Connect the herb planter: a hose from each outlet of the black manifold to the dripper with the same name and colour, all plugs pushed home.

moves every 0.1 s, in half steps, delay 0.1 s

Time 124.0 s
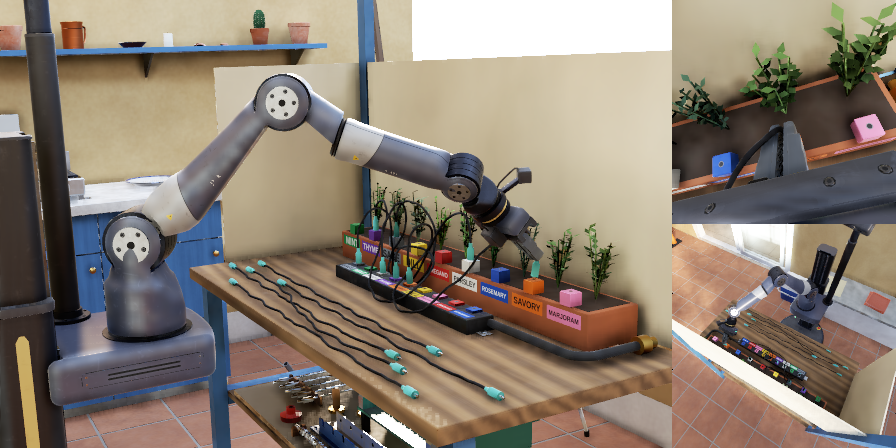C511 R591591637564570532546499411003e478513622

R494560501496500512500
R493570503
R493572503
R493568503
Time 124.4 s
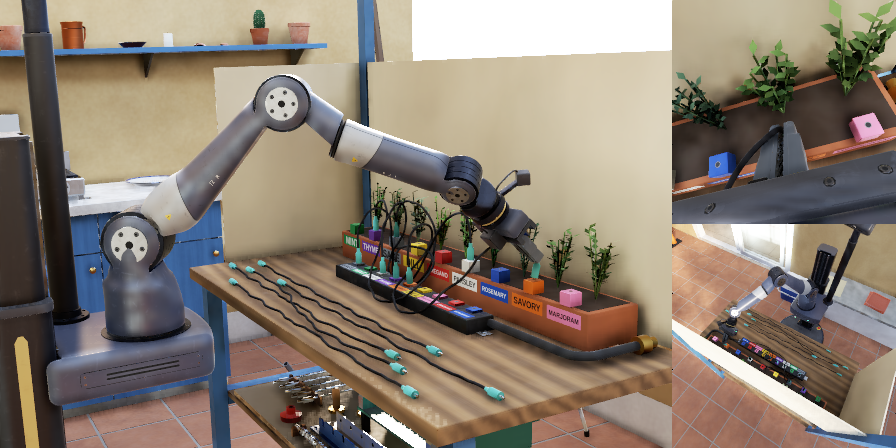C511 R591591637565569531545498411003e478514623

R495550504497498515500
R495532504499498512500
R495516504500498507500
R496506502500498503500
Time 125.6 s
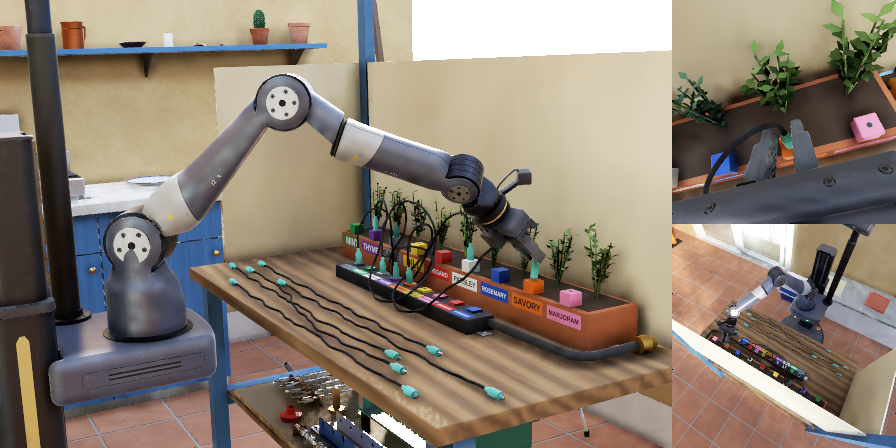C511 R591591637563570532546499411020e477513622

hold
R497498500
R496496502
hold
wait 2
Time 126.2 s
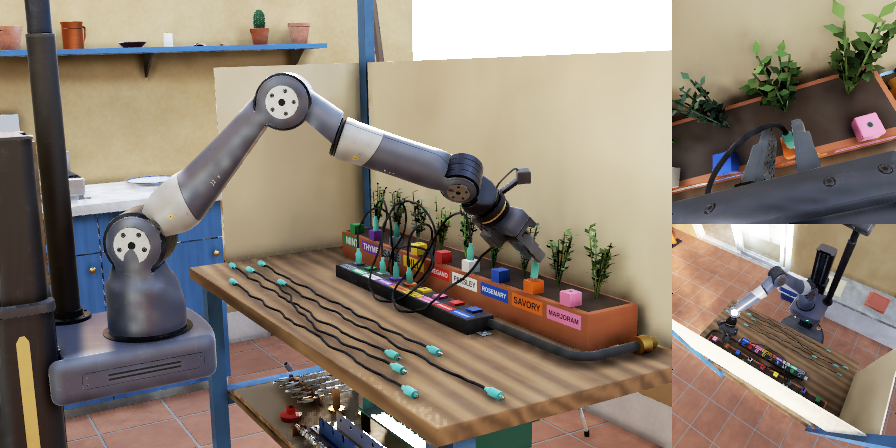C511 R591591638564570532546499411020e477513623

R505500504
R509500504501500498480
hold
R500498500500500500500
hold
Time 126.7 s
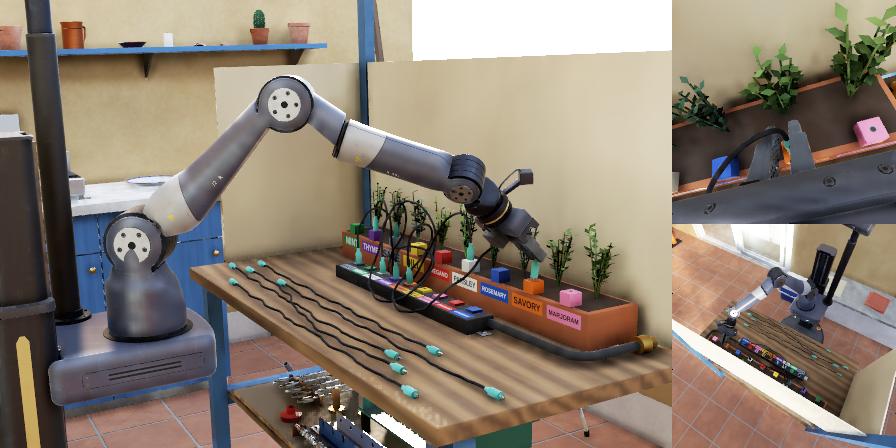C511 R592591638564570533546500411007e478514623

hold
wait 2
R491498496
R485498494
R486500492
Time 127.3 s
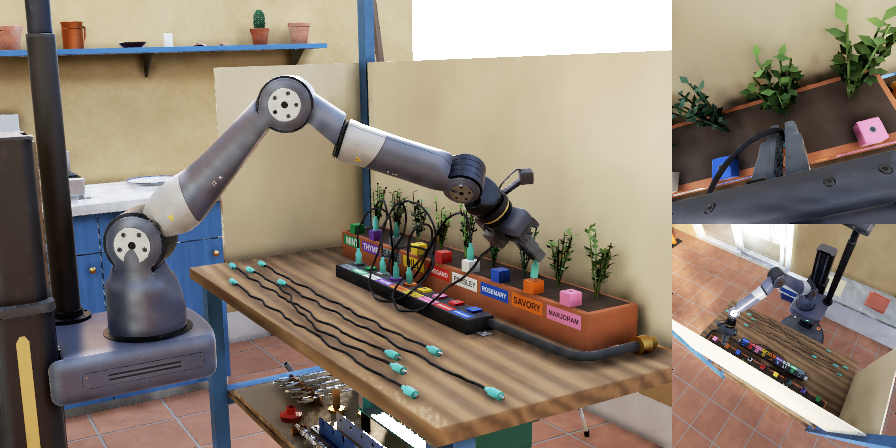C511 R592591638564570533546499411006e477513623

R491504496
R496510499499500504500
R497520500498500506500
R496530499497500508500
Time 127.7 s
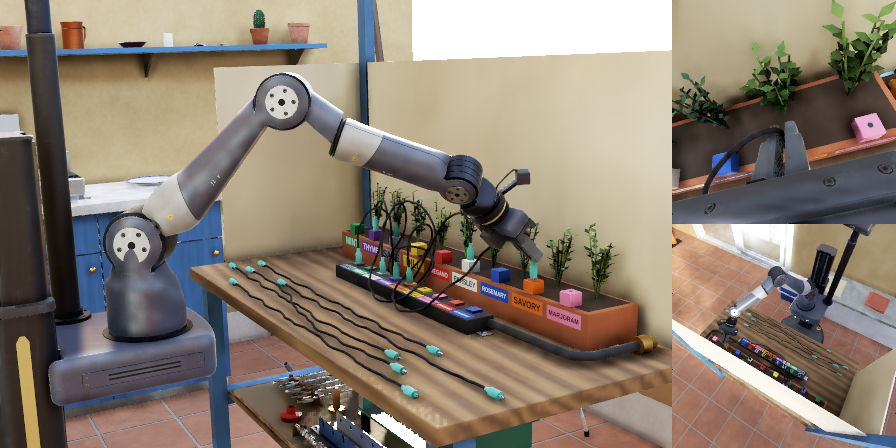C511 R591591638564570533546500411006e477513622

R496544499496500509500
R496558499495500511500
R496564499
R494566498
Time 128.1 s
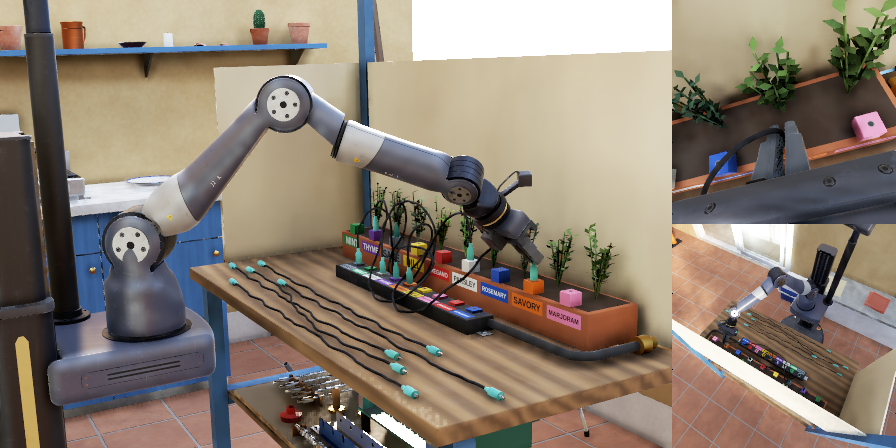C511 R591592638564571531545499411006e478514623

R494560498
R494542498497498510500
R496522499499498509500
R496508499499500504500
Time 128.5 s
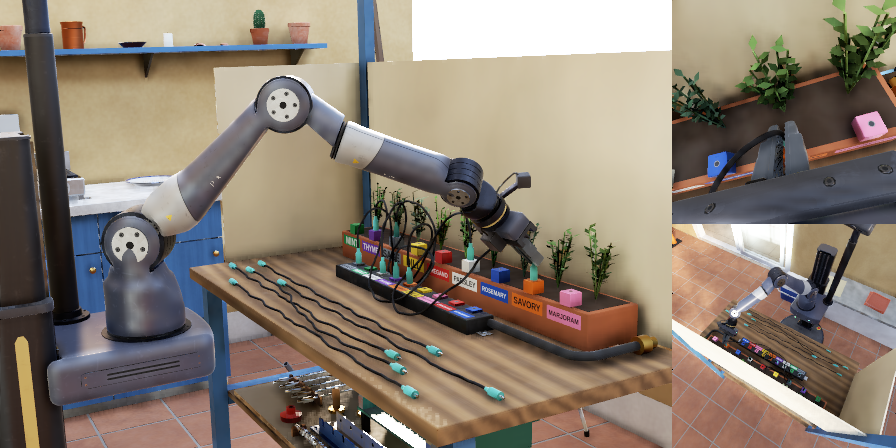C511 R591592638564570532546499411006e478514623

R496496499502500501500
R496494499
R496492499500500500500
hold
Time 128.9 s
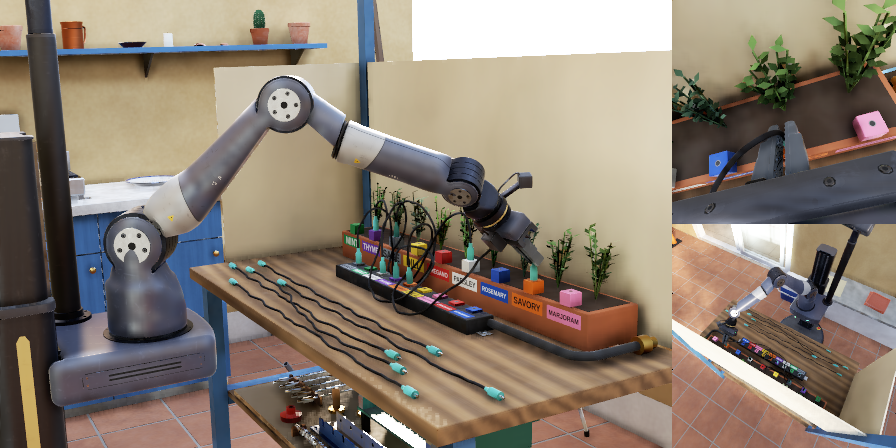C511 R591592638563571532546500411006e478514622

hold
R496492499500500500514
hold
hold
hold
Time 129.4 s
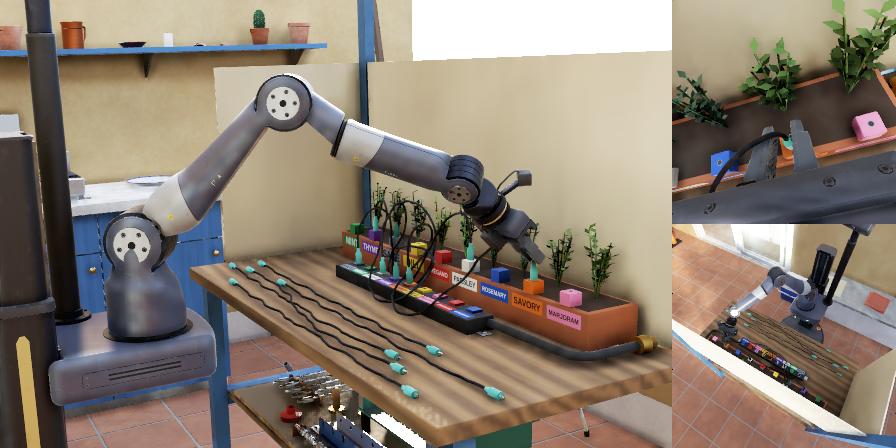C511 R591591638563571532546500411020e478513622

R494496498
R485484494
R472466487504502501500
R459448482511502505500
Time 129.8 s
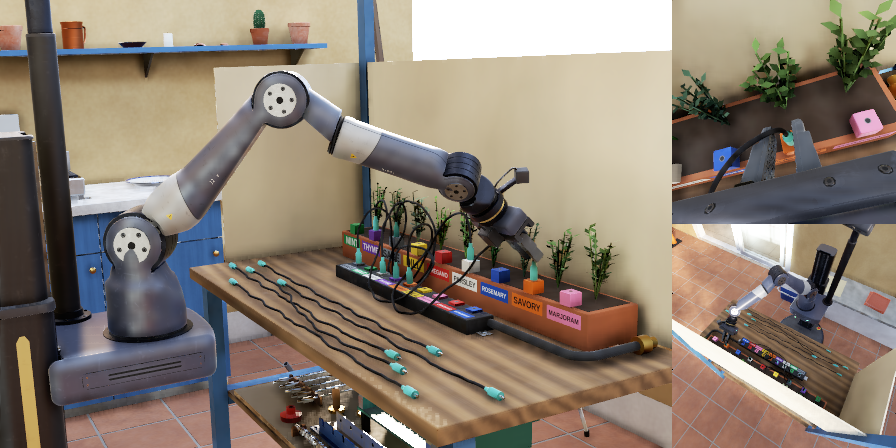C511 R588588636563570533545501411020e475510622

R445432484516504512500
R430426494521508515500
R421430517525508520500
R417442543526508522500
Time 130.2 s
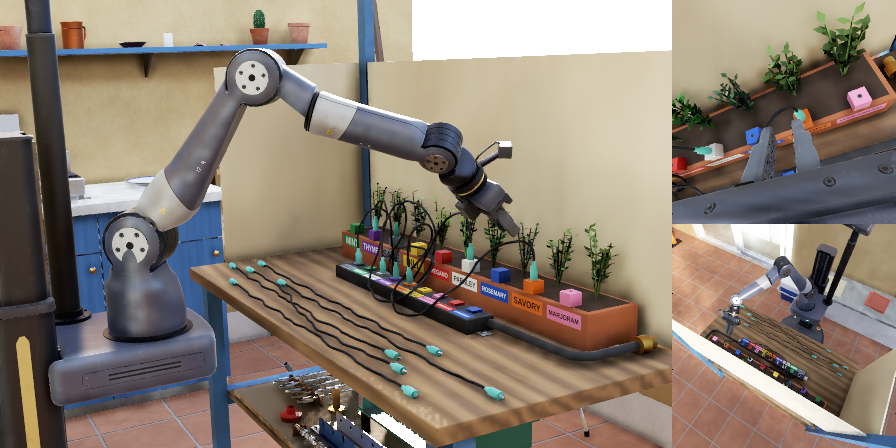C511 R574573636557571541540519410020e462499620

R419456565525508523500
R419466577522508524500
R422478584522508524500
R422484587521510525500
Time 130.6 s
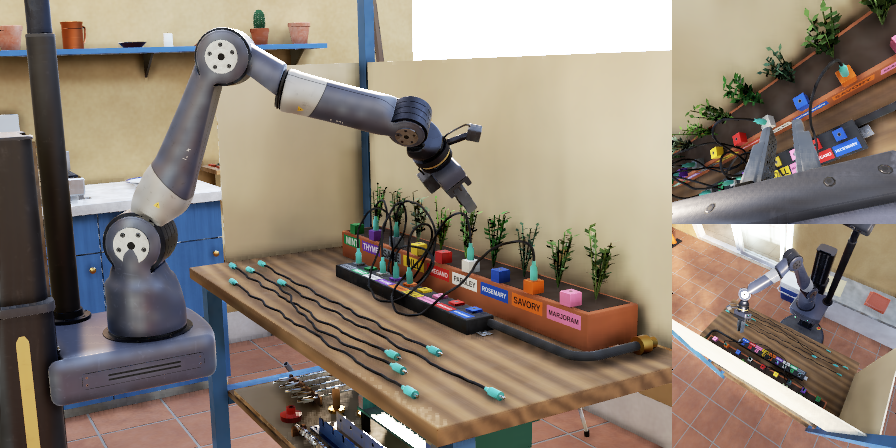C511 R556565651548572550528541413020e450491625

R423490585520510527500
R422494587520508527500
R425496586520508527500
R426500585517508527500
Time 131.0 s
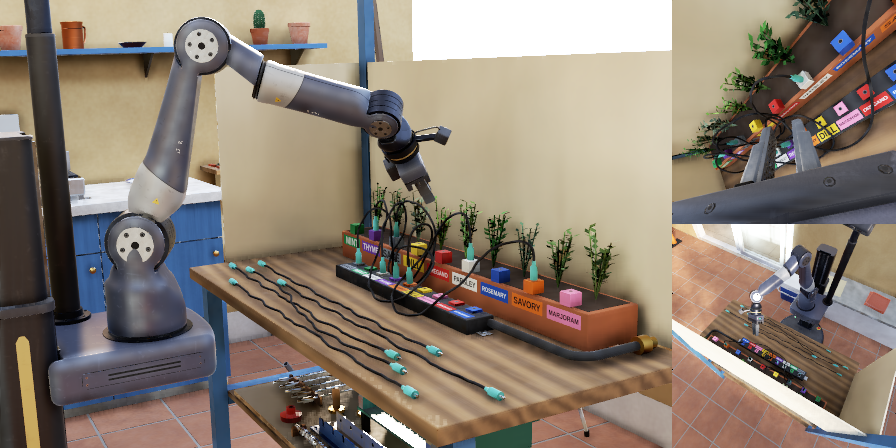C511 R540564670537573558512558419020e441487629

R425504586516508529500
R424506588513510529500
R425508586513510529500
R426512585512510531500
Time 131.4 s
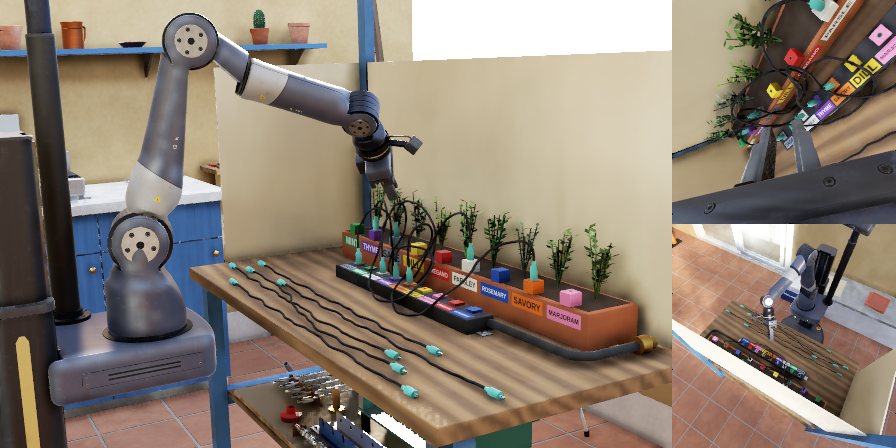C511 R523565690525574563492566425020e434486633

R426514585512510531500
R426514585510508530500
R425518584508508530500
R429520582507510532500
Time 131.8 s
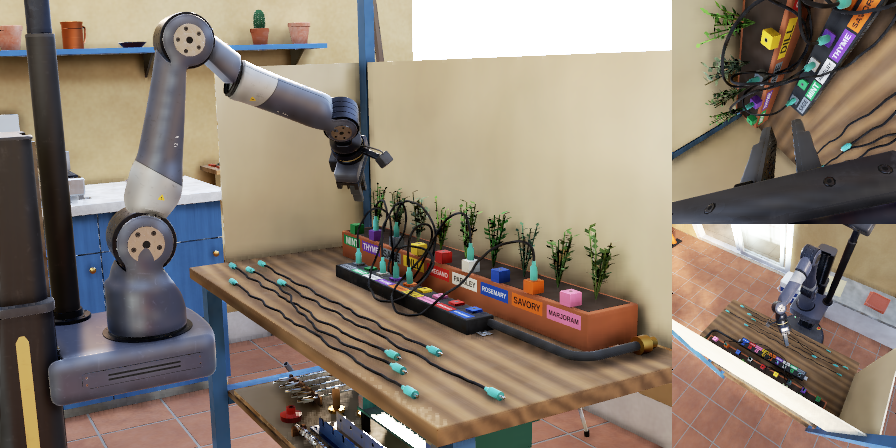C511 R507569708512574566471567431020e432485638

R429522582507510532500
R427524583505510531500
R429526582502510531500
R430528580501510533500
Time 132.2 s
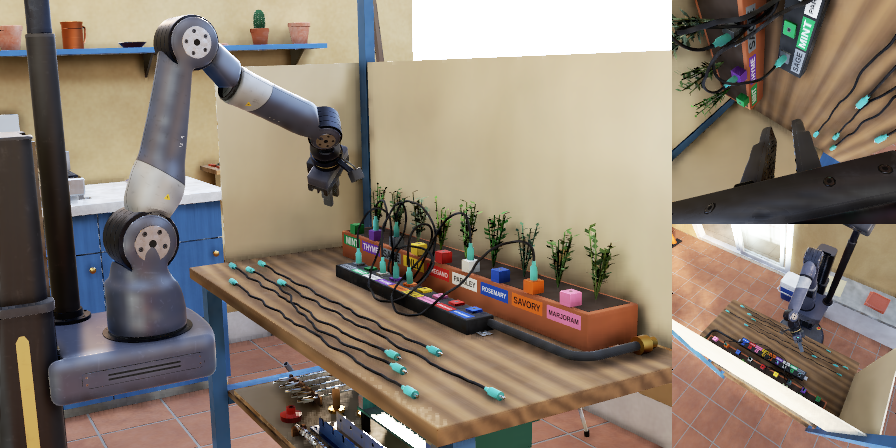C511 R491575727500574568450559436020e433487644

R430530580501510533500
R431534578500510530500
R432538577498510530500
R433542575497508532500
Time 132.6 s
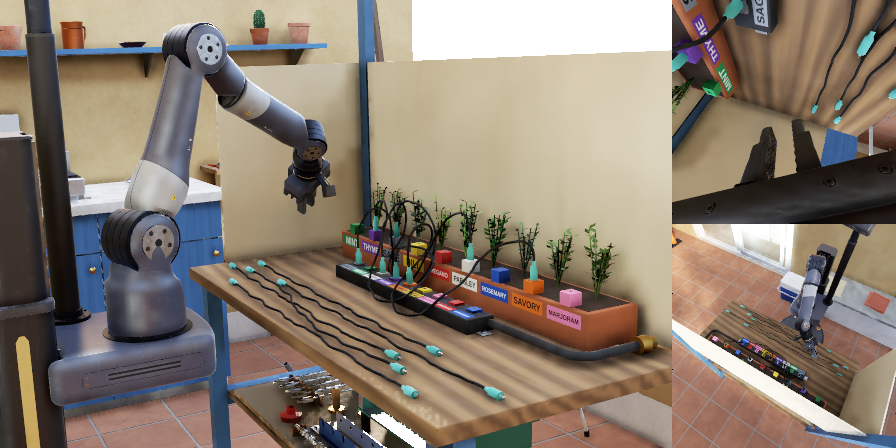C511 R475582745488573567433543440020e435490655

R436548575497510532500
R438554571495510531500
R441562568493510530500
R447568563492510529500
